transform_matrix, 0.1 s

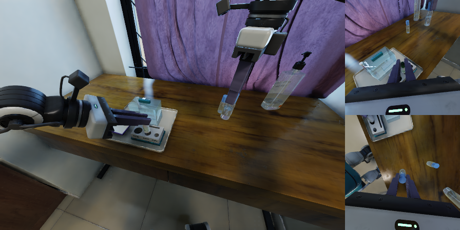R 420 -215 193, 1 0 -100, 71 -71 0, 24. L 444 55 105, 41 -71 -57, -87 -50 0, 14. Base. Head -6 42. Camera 153 -9 380, 74 -8 -67, -10 -99 0
right matrix: 0.706 0.708 0.006 0.420 0.708 -0.706 -0.001 -0.215 0.003 0.005 -1.000 0.193; gripper: 0.024
left matrix: 0.286 -0.865 0.411 0.444 -0.498 -0.501 -0.708 0.055 0.819 -0.002 -0.574 0.105; gripper: 0.014
base: 0.000 0.000 0.000
head: -0.105 0.732

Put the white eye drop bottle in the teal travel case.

right gripper: 0.000
left gripper: 0.010
